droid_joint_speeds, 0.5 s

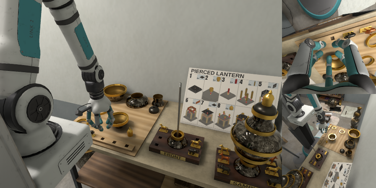R joints -3 18 143 -1 19 -13, 376 14 111, 1 -1 -100, 95 30 0, 38, tips 0 -27 147, 25 -8 147, 16 22 146, -16 22 146, -26 -8 147. Torso joints 760. Base. Camera -187 -435 641, 80 36 -48, 38 -92 -5

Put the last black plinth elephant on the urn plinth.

[-0.38, 0.16, -0.09, -0.01, -0.05, 0.39, 0.76, 0.000, 0.000, 0.000, 0.000, 0.000, 0.000, 0.000, 0.000, 0.000, 0.000, 0.000, 0.000, 0.000, 0.000, 0.000, 0.000, 0.000, 0.000, 0.000]
